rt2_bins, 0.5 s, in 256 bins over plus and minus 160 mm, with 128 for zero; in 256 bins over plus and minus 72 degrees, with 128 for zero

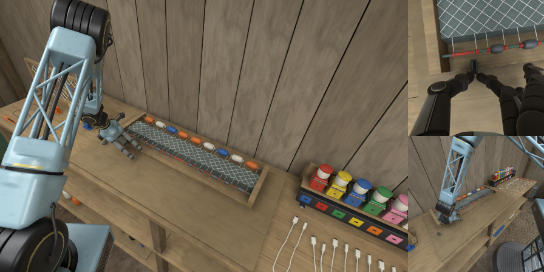R 761 56 61, 35 -22 -91, -63 -77 -5, 3, tips 0 -16 175, 30 107 170, 0 11 176, -30 107 170. Base. Camera -111 -324 878, 76 -4 -65, 1 -100 7

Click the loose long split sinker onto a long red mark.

0 128 128 128 128 128 128 242 128 128 127 128 128 128 128 128 128 128 128 127 128 128 128
